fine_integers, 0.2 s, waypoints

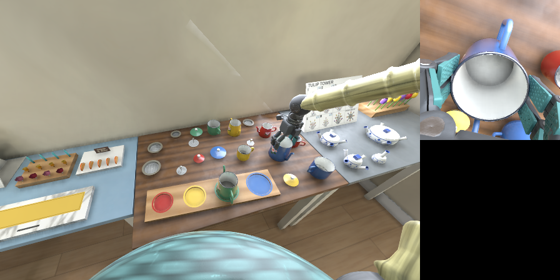R 686 -402 893, 0 -1 -100, 26 -97 1, 89. Base. Camera 132 -4 1489, 70 -2 -71, -3 -100 0
68611,-40182,89298,31075,4096,62,8861,0,0,0

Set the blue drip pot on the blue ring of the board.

67992,-39630,92034,30830,5773,46,7898,0,0,-12
